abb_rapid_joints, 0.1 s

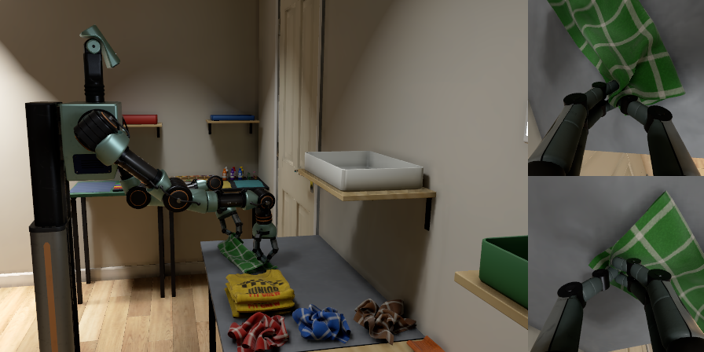R joints 41 -11 46 -3 -83 -143, 632 -102 799, 8 11 -99, -87 50 -1, 0, tips 0 -6 145, 12 3 146, -12 5 147. L joints 14 0 87 25 -82 -29, 565 141 816, 30 -41 -86, -79 40 -47, 0, tips 0 3 144, 12 -3 148, -12 -2 146. Torso joints 742. Base. Camera 209 -1703 1413, 25 95 -18, 97 -25 1
T_ROB_R: MoveAbsJ [41.4,-11.4,45.9,-3.1,-82.6,-142.8], vmax, fine, tool0;
T_ROB_R: g_MoveTo 0.0;
T_ROB_R: Set_thumb [0.0,-5.7,145.0];
T_ROB_R: Set_index [11.5,3.3,146.0];
T_ROB_R: Set_middle [-11.5,4.6,147.0];
T_ROB_L: MoveAbsJ [14.0,0.0,87.3,24.7,-82.5,-29.2], vmax, fine, tool0;
T_ROB_L: g_MoveTo 0.0;
T_ROB_L: Set_thumb [0.0,2.9,144.4];
T_ROB_L: Set_index [11.5,-3.5,148.0];
T_ROB_L: Set_middle [-11.5,-2.0,145.6];
Set_torso [741.5];
Set_base [0.0,0.0,0.0];

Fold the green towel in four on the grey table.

T_ROB_R: MoveAbsJ [41.7,-11.4,45.1,-3.2,-82.3,-142.7], vmax, fine, tool0;
T_ROB_R: Set_thumb [0.0,18.7,130.2];
T_ROB_R: Set_index [11.5,-15.2,135.5];
T_ROB_R: Set_middle [-11.5,-16.9,135.4];
T_ROB_L: MoveAbsJ [12.1,0.3,91.3,25.8,-84.4,-28.0], vmax, fine, tool0;
T_ROB_L: g_MoveTo 0.5;
T_ROB_L: Set_thumb [0.0,-19.7,130.5];
T_ROB_L: Set_index [11.5,19.6,134.3];
T_ROB_L: Set_middle [-11.5,15.6,135.6];
Set_base [0.0,-0.1,0.0];
